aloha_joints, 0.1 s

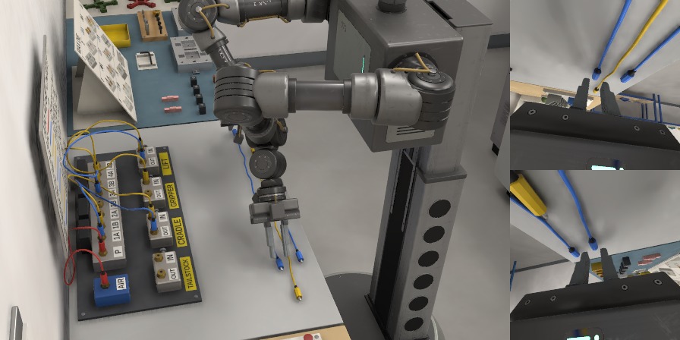R joints 92 6 -147 126 -76 -11 -60, 338 -342 37, -2 -63 -78, 100 -2 0, 21. L joints 93 -13 -141 115 -75 4 -58, 350 217 37, 1 65 -76, -100 2 0, 21. Torso joints 756. Base. Camera 686 1341 1135, -19 -78 -59, -97 23 1
[1.617, -0.234, -2.463, 2.007, -1.316, 0.077, -1.010, 0.20, 1.605, 0.100, -2.563, 2.198, -1.330, -0.197, -1.044, 0.19, 0.756, 0.000, 0.000, 0.000]

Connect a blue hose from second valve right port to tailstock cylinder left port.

[1.574, -0.247, -2.492, 1.960, -1.315, 0.057, -1.017, 0.20, 1.559, 0.105, -2.563, 2.152, -1.338, -0.222, -1.061, 0.19, 0.758, 0.000, 0.000, 0.000]
